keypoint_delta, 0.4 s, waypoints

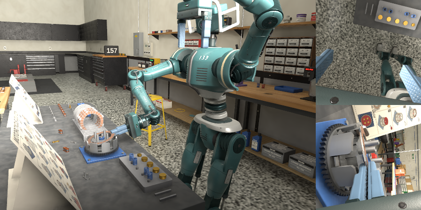R -195 388 1066, -86 23 -45, -20 -97 -11, 2. L 103 -6 768, 0 100 0, -46 0 89, 110. Base. Camera 1355, 0 23 97, 100 -1 0

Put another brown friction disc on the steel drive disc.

R500500500502510501498489499 L500500500 B500500500
